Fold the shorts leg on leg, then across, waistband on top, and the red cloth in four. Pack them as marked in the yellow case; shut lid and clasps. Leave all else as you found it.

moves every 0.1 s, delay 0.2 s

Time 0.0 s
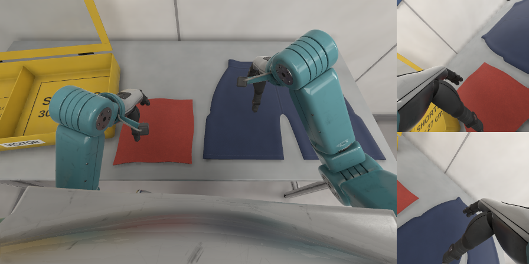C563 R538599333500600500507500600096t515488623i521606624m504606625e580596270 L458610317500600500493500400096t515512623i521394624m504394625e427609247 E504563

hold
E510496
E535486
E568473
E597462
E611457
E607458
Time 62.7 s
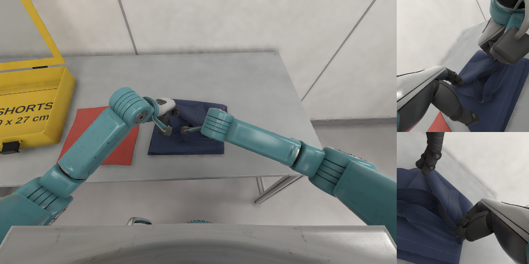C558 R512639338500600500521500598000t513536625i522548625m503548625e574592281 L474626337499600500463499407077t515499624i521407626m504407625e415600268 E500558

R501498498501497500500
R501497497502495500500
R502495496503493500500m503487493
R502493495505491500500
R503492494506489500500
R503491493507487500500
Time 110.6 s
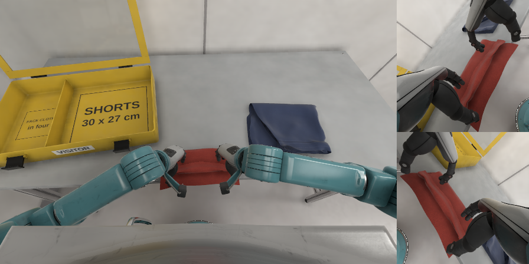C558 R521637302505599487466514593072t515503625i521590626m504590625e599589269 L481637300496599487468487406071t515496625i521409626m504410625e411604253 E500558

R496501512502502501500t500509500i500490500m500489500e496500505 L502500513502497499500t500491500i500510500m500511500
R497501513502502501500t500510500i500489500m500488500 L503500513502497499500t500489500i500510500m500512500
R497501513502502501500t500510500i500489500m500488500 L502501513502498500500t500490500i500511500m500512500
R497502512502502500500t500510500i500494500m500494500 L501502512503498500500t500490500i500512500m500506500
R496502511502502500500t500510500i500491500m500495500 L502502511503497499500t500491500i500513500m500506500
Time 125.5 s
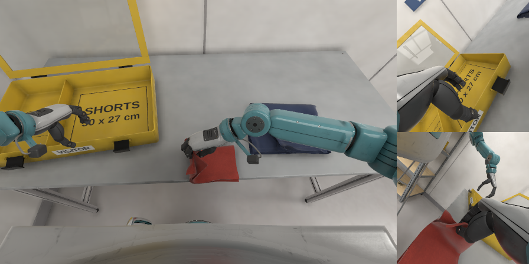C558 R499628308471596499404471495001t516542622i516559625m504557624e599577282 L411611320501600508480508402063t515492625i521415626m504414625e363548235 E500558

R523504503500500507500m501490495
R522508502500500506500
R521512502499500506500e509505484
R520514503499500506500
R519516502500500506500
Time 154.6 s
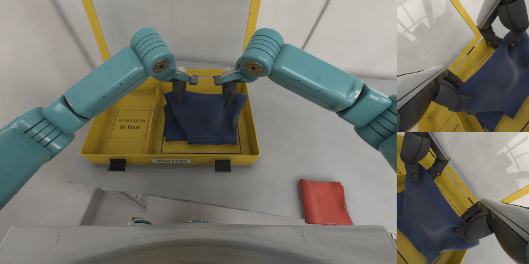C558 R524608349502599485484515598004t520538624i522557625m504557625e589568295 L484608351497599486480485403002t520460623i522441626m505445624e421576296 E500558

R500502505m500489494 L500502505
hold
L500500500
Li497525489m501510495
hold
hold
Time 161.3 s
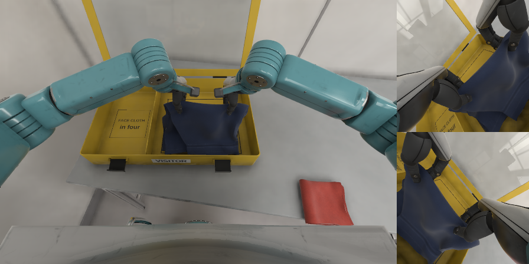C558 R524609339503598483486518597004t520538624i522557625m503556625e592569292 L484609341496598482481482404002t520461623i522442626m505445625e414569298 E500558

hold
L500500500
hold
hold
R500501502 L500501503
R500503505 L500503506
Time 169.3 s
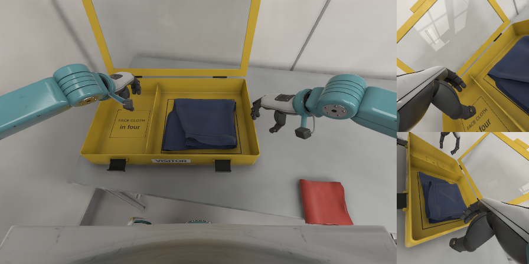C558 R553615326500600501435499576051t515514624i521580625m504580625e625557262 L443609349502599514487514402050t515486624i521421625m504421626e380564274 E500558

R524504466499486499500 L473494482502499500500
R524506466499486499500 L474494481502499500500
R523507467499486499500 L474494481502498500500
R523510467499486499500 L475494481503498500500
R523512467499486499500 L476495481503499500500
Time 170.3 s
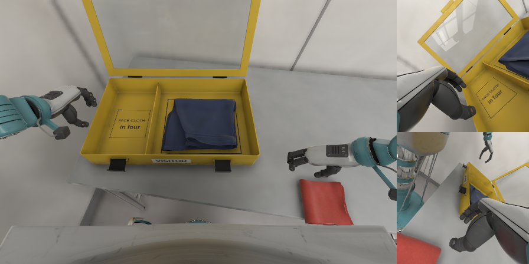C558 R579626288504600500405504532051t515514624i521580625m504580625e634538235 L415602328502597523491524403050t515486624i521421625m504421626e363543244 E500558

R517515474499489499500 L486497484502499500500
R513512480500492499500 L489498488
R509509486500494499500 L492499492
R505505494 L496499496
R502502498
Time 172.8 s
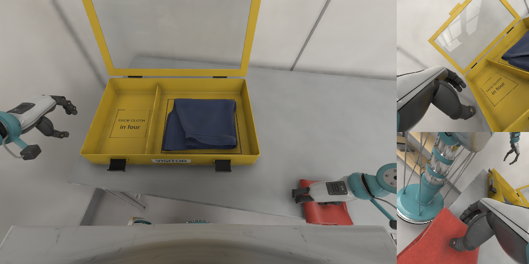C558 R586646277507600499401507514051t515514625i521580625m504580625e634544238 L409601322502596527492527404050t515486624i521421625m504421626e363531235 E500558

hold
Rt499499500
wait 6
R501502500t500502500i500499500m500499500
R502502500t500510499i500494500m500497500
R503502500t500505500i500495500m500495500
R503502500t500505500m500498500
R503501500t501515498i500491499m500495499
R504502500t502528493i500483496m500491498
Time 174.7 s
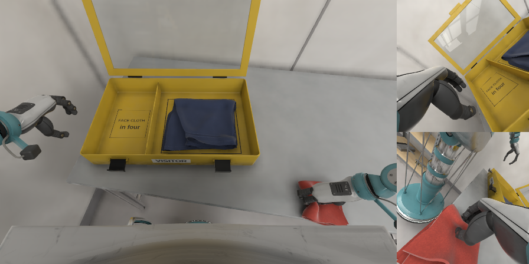C558 R588646277506600499401506514009t517539620i520563623m504564623e634543237 L409601322502596526492527404050t515486624i521421625m504421626e363531235 E500558

R504501499t502520491i500482494m501492498
R505502499t502521491i500480494m501491498
R505502500t502522490i500480493m501490497
R505502500t502523490
R505502499t502524489i500479492m500490497
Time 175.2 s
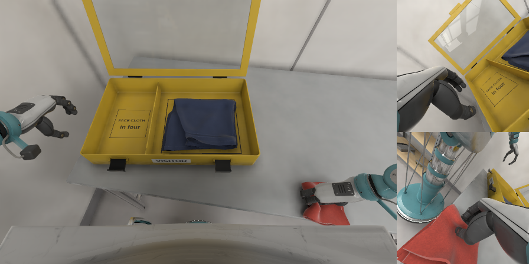C558 R590646277506600499401506514007t517540621i520562625m505562624e634543237 L409601322502596527492527404050t515486624i521421625m504421626e363531235 E500558

Rm500490496
Rt501525488i498478491m500489496
hold
Ri498478491
hold
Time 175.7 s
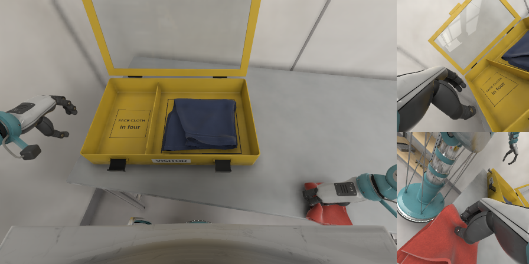C558 R591646276506600499401506514006t517540622i519561625m504560624e634543237 L409601322502596527492527404050t515486624i521421625m504421626e363531235 E500558

Rm501490496 L501500501
Rt502526488
hold
Ri501478491
R501498500t502526487m501489495
R504494500i502477490
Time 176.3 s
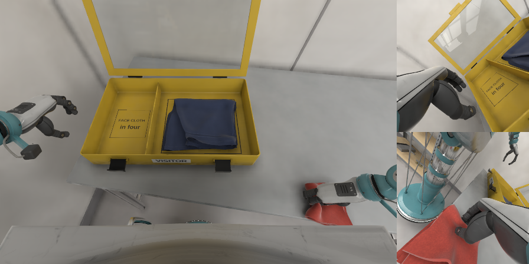C558 R591646276506600499401506514006t517540622i518561625m504560625e634542237 L409601322502596527492527404050t515486624i521421625m504421626e363532235 E500558

R506487499500500501500i503477491
R507478498501500502500t502527487
R507470499501501502500i494480491
R508464500500503503500t498530486i491481492m500489496
R509461501500505503500
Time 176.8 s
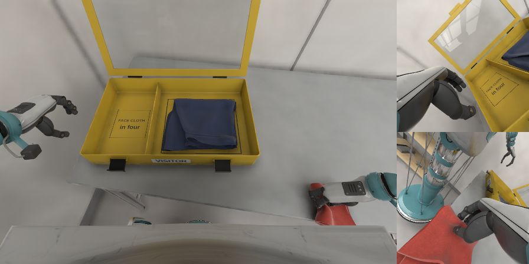C558 R593639276504600500401504515005t522538623i529557625m505558624e634535232 L409601322502596527492527404050t515486624i521421625m504421626e362532235 E500558

R509460503501506502500i492480491
R506463506501508502500t499530485i492478490m500489495
R503466510500511502500t500530485
R499469516500514501500i498476489
R494470522500516500500
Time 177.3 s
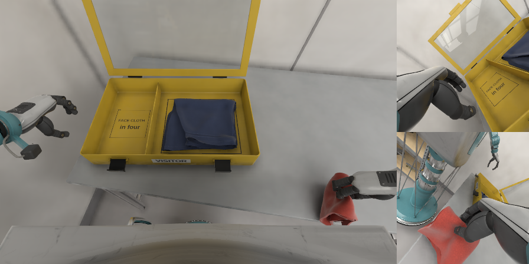C558 R597619278500600501403500526004t519539623i523559626m505557625e632522223 L409601322502596527492527404050t515486624i521421625m504421626e363532235 E500558

R490471528500517500500
R487473531500518500500
R485477532500518501500
R484482531500517501500
R482486529500516500500
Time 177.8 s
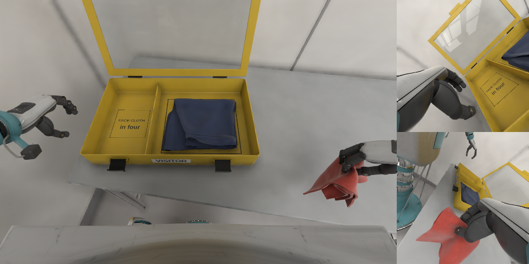C558 R593603291501600500416500554004t517539623i521559625m504558625e631517224 L409601322502596526492527404050t515486624i521421625m504421626e363532235 E500558

R480490527500513500500
R477493525500511501500
R475494525500510501500
R473494526500510500500
R471494527501510500500
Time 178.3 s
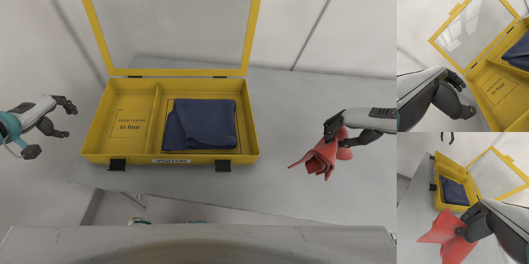C558 R582597306500600499431501572004t516539623i521558625m504559625e633523234 L409601322502596526492527404050t515486624i521421625m504421626e363532235 E500558

R469495527501510500500
R467495527501511500500e485575537
R465495527500511500500m500487494
R463495525500510500500
R462497523500509500500
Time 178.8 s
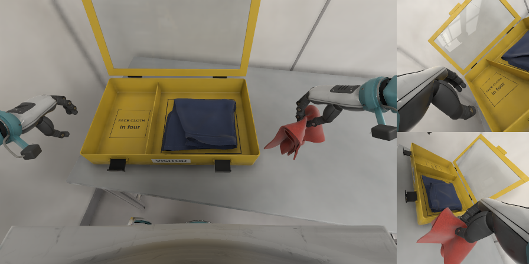C558 R566594320500600500445500584005t515539623i521558625m505559625e628559252 L409601322502596526492526404050t515486624i521421625m504421626e362532235 E500558

R462498521501509500500
R461498519501509500500
R461498516500509500500
R462498513500509500500
R463499511501509499500
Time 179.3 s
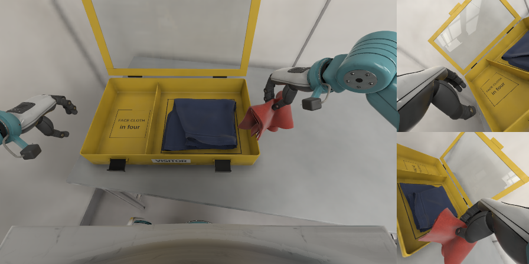C558 R546593332500600500460500592005t514539623i520558625m503559625e610574274 L409601322502596526492526404050t515486624i521421625m504421626e362532235 E500558

R464500508501509499500
R464500504500508500500
R463500500500508501500
R462500497500507500500
R462500495500507500500
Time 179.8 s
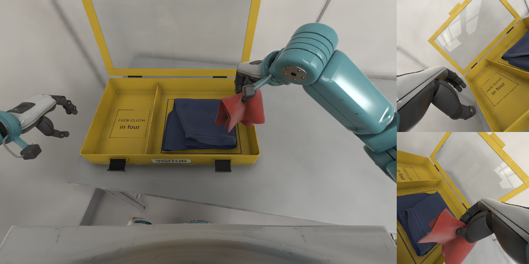C558 R526593336500600500475500597005t513539623i520558625m503560625e590578287 L409601322502596526492526404050t515486624i521421625m504421626e363532235 E500558

R461500492501508500500t506531485
R461500489501508500500
R460500486500507500500e464493512
R462500486500507500500e470484515
R466499486500506500500e474481515
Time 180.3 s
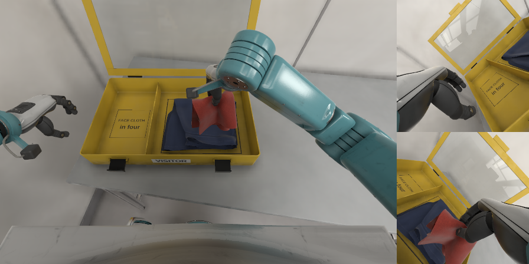C558 R505593332500600500489500599005t513539623i520557625m503560626e570578295 L409601322502596526492527404050t515486624i521421625m504421626e363532235 E500558

R473500487500505500500e478483512
R480500490500504500500e484485509
R488500494e490489506
R495500497e496495503
hold
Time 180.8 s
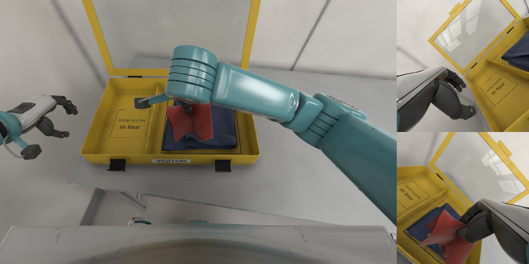C558 R491593326500600501498499600005t512539623i520557625m503560626e559570301 L409601322502596526492527404050t515486624i521421625m504421626e363532235 E500558

R500499500
hold
hold
hold
R499500501
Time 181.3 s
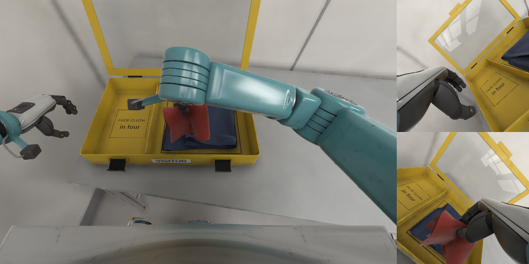C558 R490593326500600500498500600005t512539623i520557625m503560626e559569301 L409601322502596527492527404050t515486624i521421625m504421626e363532235 E500558

hold
R500500500500501500500
hold
hold
hold
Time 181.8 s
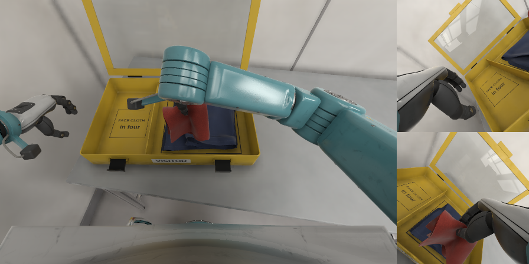C558 R490593326500600500499500600005t512539623i520557625m503560626e559569301 L409601322502596526492527404050t515486624i521421625m504421626e363532235 E500558

hold
hold
hold
hold
hold
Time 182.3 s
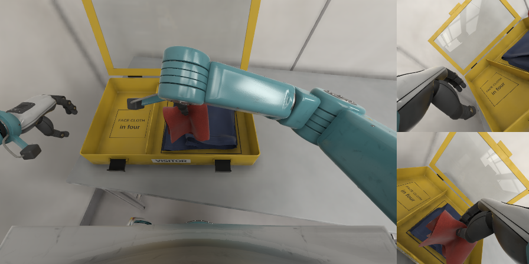C558 R490593326500600500499500600005t512539623i520557625m503560626e559569301 L409601322502596526492527404050t515486624i521421625m504421626e363532235 E500558

hold
hold
B501502500
B505509500
B511521499
B517533498
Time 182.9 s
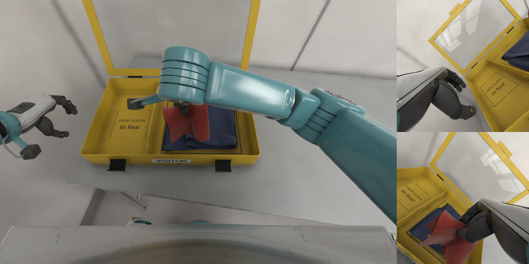C558 R490592326500600500499500600005t512539623i520557625m503560626e559569301 L409600322501596527492527404050t515486624i521421625m504421626e363532235 E500558

B522543498
R498500501 B526549498
B527552498
B526550498
B523545498
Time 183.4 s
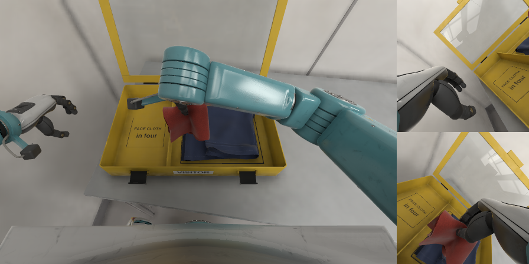C558 R490593326500600500499500600005t512539623i520557625m503560626e559569301 L409601322502596526492527404050t515486624i521421625m504421626e362532235 E500558

B519536499
B514525499
B507513499
hold
hold
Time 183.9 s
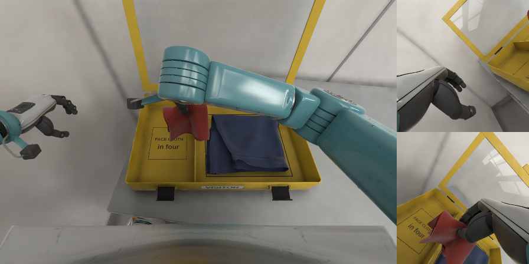C558 R490593326501600500499500600005t512539623i520557625m503560626e560569300 L409601322502596526492526404050t515486624i521421625m504421626e363531234 E500558

hold
hold
hold
hold
hold
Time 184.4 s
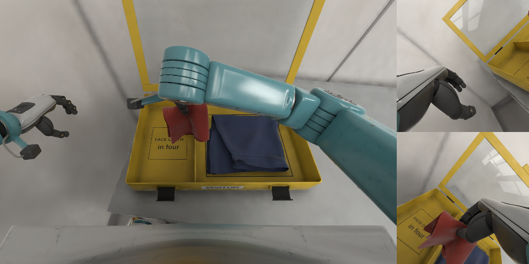C558 R490593326500600500499500600005t512539623i520557625m503560626e559569301 L409601322502596526492527404050t515486624i521421625m504421626e363532235 E500558

hold
hold
hold
hold
hold
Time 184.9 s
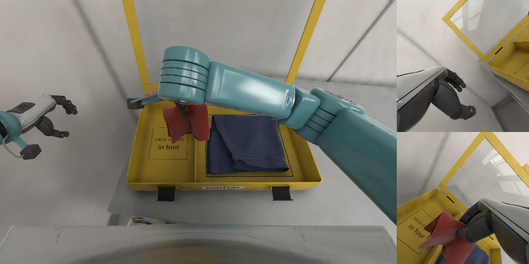C558 R490593326500600500499500600005t512539623i520557625m503560626e559569301 L409601322502596526492527404050t515486624i521421625m504421626e363532235 E500558

R496501499
R492502498e495494503
R487503497499500500500e492489505
R484504497e489487505
R481506496499500500500e486487504
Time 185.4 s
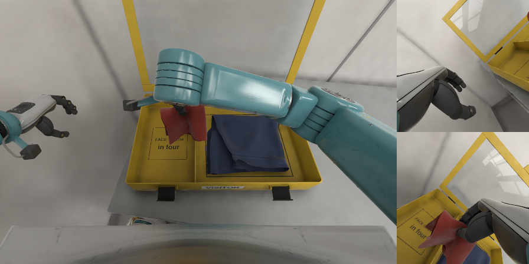C558 R487593325500600500499500600005t512539623i520557625m503560626e557567302 L409601322502596526492527404050t515486624i521421625m504421626e362532235 E500558

R479508495e484488504
R480509494499501500500e484489503
R482510493498501500500e486490502
R485510493e488491501
R487510492499500501500e490490502
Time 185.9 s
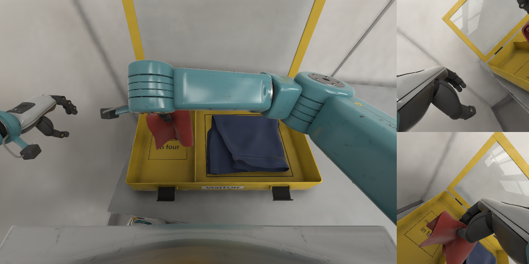C558 R476598322501600497499503600005t512539623i520557625m503560626e549561304 L409601322502596526492527404050t515486624i521421625m504421626e363532235 E500558

R490511492498500501500e492491501
R492512492e493497499
R494513491498500500500
R497514489498500500500
R499515488497500500500
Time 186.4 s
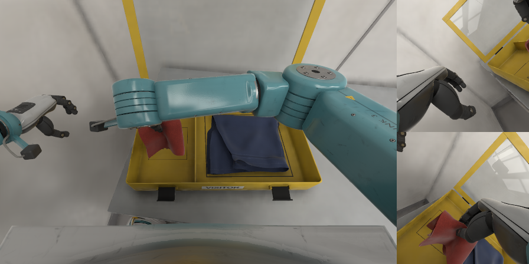C558 R471605318500600494499506600005t512539623i520557625m503560626e544559304 L409601322502596527492527404050t515486624i521421625m504421626e363532235 E500558

R500515488497500500500
R500517489497500500500
R500518491496500500500t507532484
R501519496496500500500
R501518502496501500500
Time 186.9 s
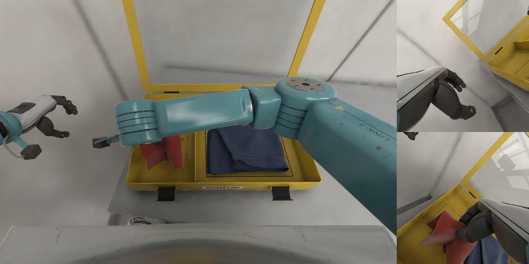C558 R471614312500599488499512599005t512538623i520557625m503560625e544565302 L409601322502596526492527404050t515486624i521421625m504421626e363532235 E500558

R500518507497501500500
R500516510497500500500
R500515513497500500500
R500514515
R500513516498500500500
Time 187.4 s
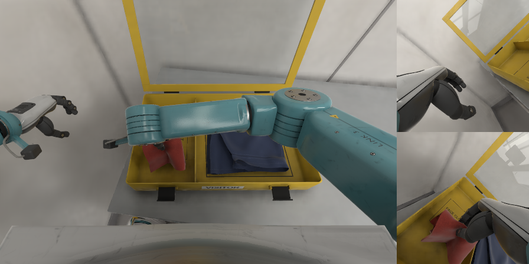C558 R471622316500599483499517599005t512538623i520557625m503559625e545568300 L409601322502596527492527404050t515486624i521421625m504421626e363532235 E500558

R500512516
R499512516499500501500
R499512515499500501500
R500513515
R500513515
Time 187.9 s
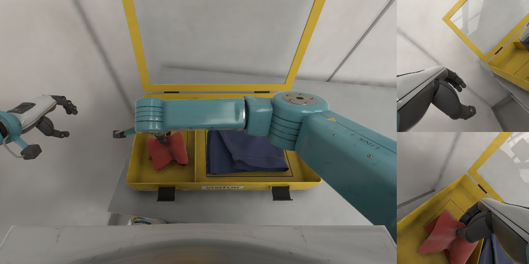C558 R471630325500598480499520598005t512538624i520557625m503559625e544570299 L409601322502596526492527404050t515486624i521421625m504421626e363532235 E500558

R500513515499500500500
R500513515
R500513515
R500513514
R500514514
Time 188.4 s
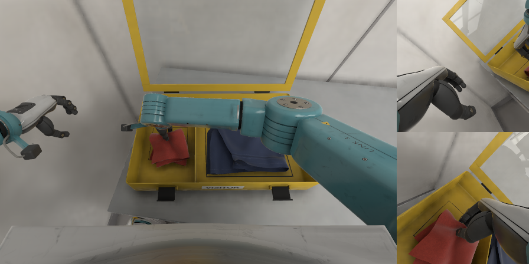C558 R471636332500598479499521598005t512538624i520557625m503559625e541571298 L409601322502596526492527404050t515486624i521421625m504421626e363532235 E500558

R499514514
R499512512
R500511510502501500500
R500509507
R500506505
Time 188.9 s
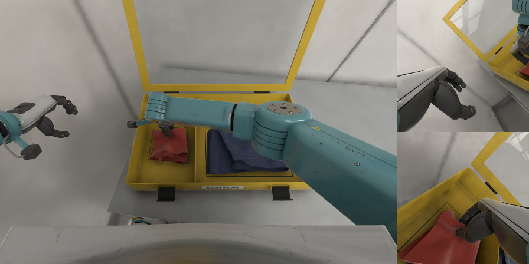C558 R471643339500598480499520598005t512538624i520557625m503559625e537573296 L409601322502596526492527404050t515486624i521421625m504421626e363532235 E500558

R500503503501500500500
R500502502
hold
hold
Rt507532484
R501501502501500500500t506524490i500484493m501490496
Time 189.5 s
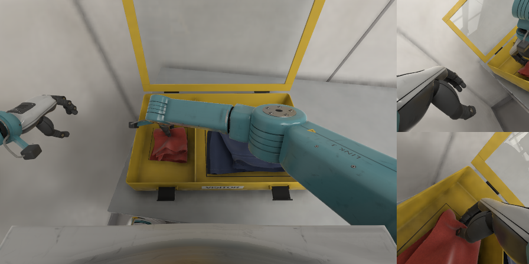C558 R471644340500598481499519598005t512538624i520557625m503559625e535573295 L409601322502596527492527404050t515486624i521421625m504421626e362532235 E500558

R501501504502500500500t504506497i500497498m501498498
R500501505503500500500t503497500i500502500m501500499
R500501507504500500500t502490500i499509500m500506499
R500500508504500500500t503495501i500505501m500502500
R500499508505500500500t503492500i500509500m500507500
R499497507505500500500t503496500i500504500m500503500
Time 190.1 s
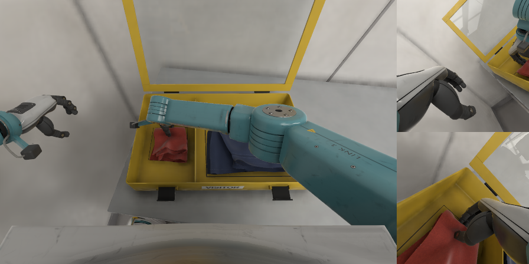C558 R471644343500599486499514599021t514528624i521563625m504564625e535573295 L409601322502596527492527404050t515486624i521421625m504421626e362532235 E500558

R499490505506500500500t502492499i500507500m500507500
R499482502506500500500t502488499i500510500m500511500
R500478500505500500500t501486499i500511500m500511500e511499505
R501478499503500500500t500494500
R500479497502500500500t499501501
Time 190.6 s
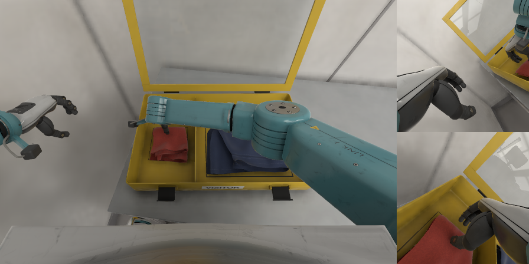C558 R471637345500600496499504600048t516513624i521576625m504576625e538572297 L409601322502596526492527404050t515486624i521421625m504421626e363532235 E500558

R500479497502500500500
R500482496502500500500
R500484496502500500500
R500488496
R500492497
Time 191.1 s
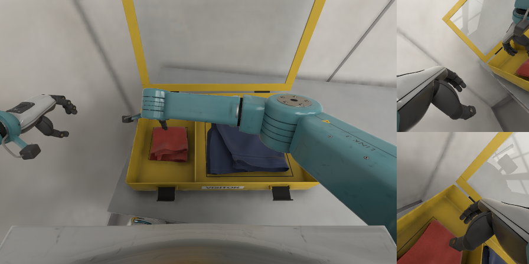C558 R471627344500600500499500600050t516514625i521579625m504579625e542569299 L409601322502596527492527404050t515486624i521421625m504421626e363531235 E500558

R500496498500500500500
hold
hold
hold
R500500495502500501500t499499500i500501500m500501500
R501500490503500502500t499498500i500503500m500503500
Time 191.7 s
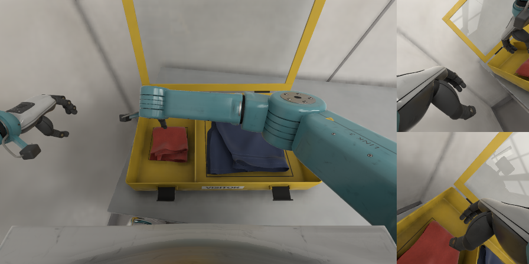C558 R471625343500600500499500600050t516514625i521579625m504579625e542569299 L409601322502596526492527404050t515486624i521421625m504421626e363531235 E500558

R502500484505500504500
R503501480507499505500t500498500
R502501476509499506500t500496500i500503500m500503500
R502502474510500507500t500497500i500502500e514520490
R502502475510499507500t500495500i500504500m500505500e513521488
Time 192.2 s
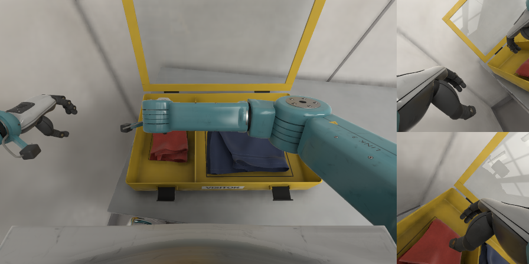C558 R471625336494599509498490600055t515512625i521582625m504582625e549573298 L409601322502596526492527404050t515486624i521421625m504421626e363531235 E500558

R501504476510499507500t500497500m500503500e511517489
R500510477510499507500t500495500i500505500m500504500
R500516478510498507500m500503500
R500521482509498506500t500496500i500504500m500504500
R500523487508498505500
